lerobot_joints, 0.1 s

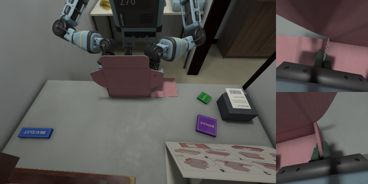R joints 67 33 -76 109 20 -80 75, 505 -127 817, 58 0 -82, -1 -100 -1, 9. L joints 56 20 -54 97 25 -89 50, 514 102 798, 35 -2 -94, -4 -100 0, 3. Torso joints 459. Base. Camera 980 90 1390, -60 -8 -80, -8 100 -4
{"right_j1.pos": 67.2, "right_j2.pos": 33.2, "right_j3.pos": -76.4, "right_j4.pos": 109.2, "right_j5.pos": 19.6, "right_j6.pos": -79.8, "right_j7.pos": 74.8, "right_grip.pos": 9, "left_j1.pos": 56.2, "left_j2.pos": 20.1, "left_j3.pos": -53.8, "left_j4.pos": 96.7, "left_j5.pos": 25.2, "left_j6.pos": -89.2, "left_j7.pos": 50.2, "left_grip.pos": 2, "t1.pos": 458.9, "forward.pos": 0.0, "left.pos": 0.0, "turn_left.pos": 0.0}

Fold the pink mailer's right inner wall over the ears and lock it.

{"right_j1.pos": 66.7, "right_j2.pos": 31.4, "right_j3.pos": -76.9, "right_j4.pos": 107.1, "right_j5.pos": 17.9, "right_j6.pos": -80.5, "right_j7.pos": 76.0, "right_grip.pos": 6, "left_j1.pos": 56.0, "left_j2.pos": 20.0, "left_j3.pos": -53.7, "left_j4.pos": 96.3, "left_j5.pos": 25.9, "left_j6.pos": -89.0, "left_j7.pos": 50.0, "left_grip.pos": 3, "t1.pos": 457.9, "forward.pos": 0.0, "left.pos": 0.1, "turn_left.pos": 0.0}
